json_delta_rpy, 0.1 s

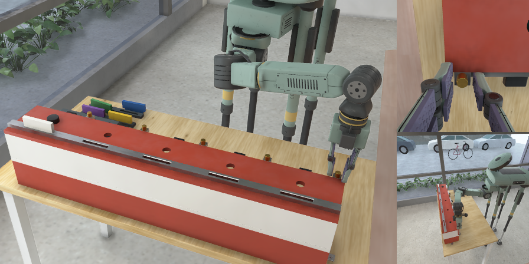R 591 454 982, 0 -1 -100, 22 -98 1, 25. Base. Camera 1514 627 1679, -69 -45 -56, -55 83 2

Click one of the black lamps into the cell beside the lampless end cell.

{"arm": {"position": {"x": 0.1, "y": -1.1, "z": 6.8}, "grip": 0.28}}
